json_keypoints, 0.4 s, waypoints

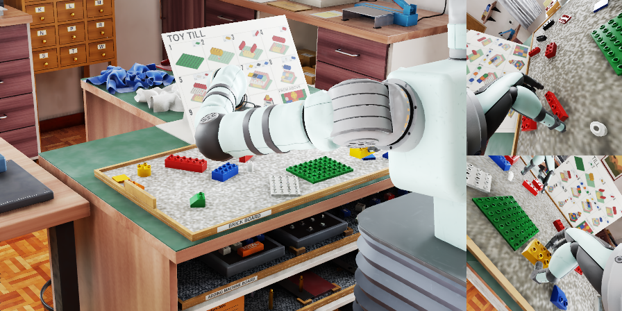R 417 -131 49, 0 1 -100, 99 17 0, 17, tips 14 18 91, 14 58 92, 5 38 53. L 612 64 45, 0 0 -100, -49 87 0, 54, tips 13 6 105, 13 -84 105, 5 -37 62. Camera -785 1135 723, 75 -55 -37, -59 -81 1
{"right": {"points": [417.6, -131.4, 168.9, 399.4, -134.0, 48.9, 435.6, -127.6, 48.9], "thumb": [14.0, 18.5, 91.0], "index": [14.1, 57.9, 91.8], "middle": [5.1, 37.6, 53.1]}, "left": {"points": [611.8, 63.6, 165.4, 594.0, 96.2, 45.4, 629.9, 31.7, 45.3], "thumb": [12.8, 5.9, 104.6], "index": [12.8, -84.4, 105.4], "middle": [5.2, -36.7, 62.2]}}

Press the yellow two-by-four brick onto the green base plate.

{"right": {"points": [420.0, -43.4, 160.2, 409.7, -44.2, 40.2, 431.2, -43.3, 40.3], "thumb": [13.6, 23.4, 89.0], "index": [15.3, 49.9, 88.8], "middle": [5.1, 37.2, 53.4]}, "left": {"points": [611.7, 64.2, 165.3, 594.1, 96.7, 45.4, 629.8, 32.4, 45.3], "thumb": [12.9, 5.7, 103.9], "index": [13.3, -84.2, 104.9], "middle": [5.2, -36.9, 62.6]}}
